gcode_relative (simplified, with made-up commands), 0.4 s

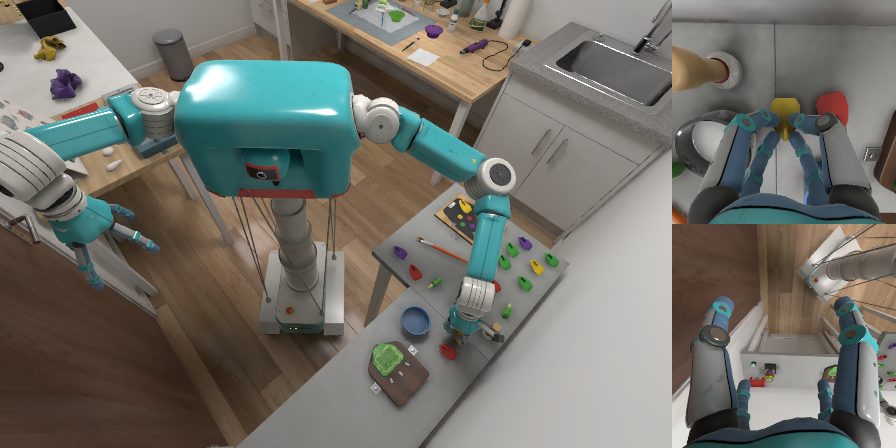R 411 -233 439, 0 0 -100, 0 100 0, 126, tips 0 -73 123, 72 0 123, 0 72 123, -72 0 123. L 434 528 33, 13 11 -99, 99 -4 12, 19, tips 0 16 123, 16 0 123, 0 -16 123, -17 0 124. Base. Camera 696 178 965, -55 -1 -83, -2 100 1

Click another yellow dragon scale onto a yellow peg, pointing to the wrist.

T2 G91 G1 X0.2 Y-0.8 Z0.6 A0.0 B0.0 C0.0 S7.7
T2 M100 (thumb) 0.0 -4.2 0.5
T2 M100 (index) -5.1 0.0 0.0
T2 M100 (middle) 0.0 7.1 0.3
T2 M100 (ring) 6.2 0.0 0.2
